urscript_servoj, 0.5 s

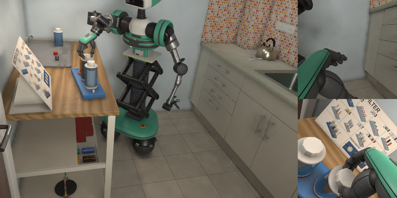R joints 110 5 -87 57 60 -89 75, 667 -2 1032, 1 0 -100, 91 -41 0, 36, tips 13 21 124, 23 71 125, 6 72 125, -10 41 57, -22 41 52. L joints -8 33 -40 54 58 -101 -127, -112 350 508, -77 32 -55, 60 63 -48, 96, tips 15 12 123, 21 -106 124, 4 -106 125, -13 -107 122, -28 -104 102. Torso joints 205. Base. Camera 1758 948 1532, -80 -37 -47, -48 87 12
servoj([1.9209, 0.0831, -1.5189, 1.0003, 1.0542, -1.5560, 1.3104]) # right
rq_move(159) # right
set_thumb([0.013, 0.021, 0.124]) # right
set_index([0.023, 0.071, 0.125]) # right
set_middle([0.006, 0.072, 0.125]) # right
set_ring([-0.010, 0.041, 0.057]) # right
set_little([-0.022, 0.041, 0.052]) # right
servoj([-0.1354, 0.5681, -0.6932, 0.9454, 1.0182, -1.7697, -2.2106]) # left
rq_move(0) # left
set_thumb([0.015, 0.012, 0.123]) # left
set_index([0.021, -0.106, 0.124]) # left
set_middle([0.004, -0.106, 0.125]) # left
set_ring([-0.013, -0.107, 0.122]) # left
set_little([-0.028, -0.104, 0.102]) # left
set_torso([0.205])
set_base([0.000, 0.000, 0.0000])

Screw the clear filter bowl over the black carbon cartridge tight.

servoj([1.9252, -0.0825, -1.5270, 0.7575, 1.0164, -1.6919, 1.4963]) # right
rq_move(149) # right
set_thumb([0.014, 0.019, 0.124]) # right
set_index([0.024, 0.074, 0.125]) # right
set_middle([0.006, 0.075, 0.126]) # right
set_ring([-0.010, 0.041, 0.056]) # right
set_little([-0.021, 0.041, 0.051]) # right
servoj([-0.1344, 0.5673, -0.6937, 0.9436, 1.0180, -1.7694, -2.2117]) # left
set_base([0.000, 0.000, 0.0001])
